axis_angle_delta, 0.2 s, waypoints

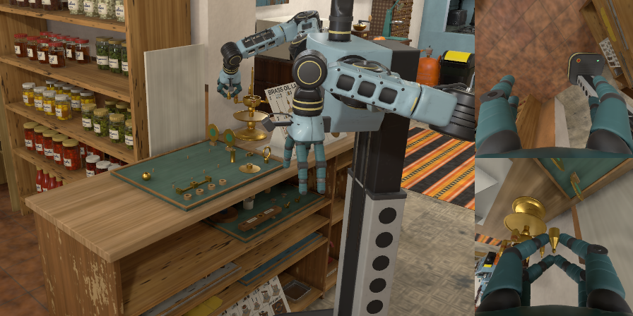R 269 -625 247, -4 -61 -79, 100 -7 0, 11, tips 19 -13 131, 19 14 131, -19 6 128, -19 -6 128. L 263 428 335, 0 0 -100, 0 -100 0, 112, tips 19 66 131, 19 -66 131, -19 -66 131, -19 66 131. Base. Camera 552 1350 751, -15 -92 -37, -99 16 1

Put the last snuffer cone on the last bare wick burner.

right position: -5.9 -4.2 0.8; rotation: 0.01 0.04 -1.00 7.7; gripper: 0.0; thumb: 0.0 1.1 -0.4; index: 0.0 -1.7 -0.7; middle: 0.0 -0.7 -0.3; ring: 0.0 0.8 -0.4
left position: 0.0 0.0 0.0
base: 0.0 0.0 0.0
